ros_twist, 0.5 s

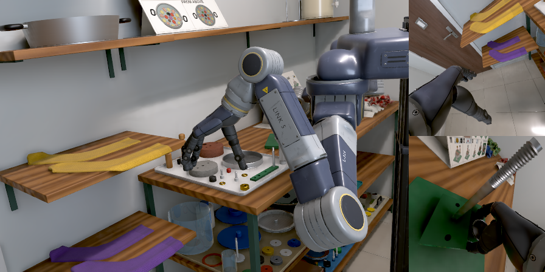R 268 -690 43, 0 0 -100, -18 -98 0, 65, tips 15 6 124, 24 86 126, 6 86 125, -10 41 62, -22 40 56. L 322 350 283, 0 0 -100, -100 0 0, 96, tips 15 12 123, 21 -106 124, 4 -106 125, -13 -107 122, -28 -104 102. Base. Camera 42 1071 567, 37 -89 -27, -93 -36 -9

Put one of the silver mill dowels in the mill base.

right_twist: {linear: {x: 0.001, y: 0.000, z: 0.037}, angular: {x: 0.00, y: 0.00, z: -0.01}}
right_gripper: {position: 0.064}
right_thumb: {thumb_x: 0.000, thumb_y: 0.000, thumb_z: 0.000}
right_index: {index_x: 0.000, index_y: 0.000, index_z: 0.000}
right_middle: {middle_x: 0.000, middle_y: 0.000, middle_z: 0.000}
right_ring: {ring_x: 0.000, ring_y: 0.001, ring_z: 0.003}
right_little: {little_x: -0.001, little_y: 0.000, little_z: 0.002}
left_twist: {linear: {x: 0.000, y: 0.000, z: 0.000}, angular: {x: 0.00, y: 0.00, z: 0.00}}
left_gripper: {position: 0.096}
left_thumb: {thumb_x: 0.000, thumb_y: 0.000, thumb_z: 0.000}
left_index: {index_x: 0.000, index_y: 0.000, index_z: 0.000}
left_middle: {middle_x: 0.000, middle_y: 0.000, middle_z: 0.000}
left_ring: {ring_x: 0.000, ring_y: 0.000, ring_z: 0.000}
left_little: {little_x: 0.000, little_y: 0.000, little_z: 0.000}
cmd_vel: {linear: {x: 0.000, y: 0.000}, angular: {z: 0.000}}
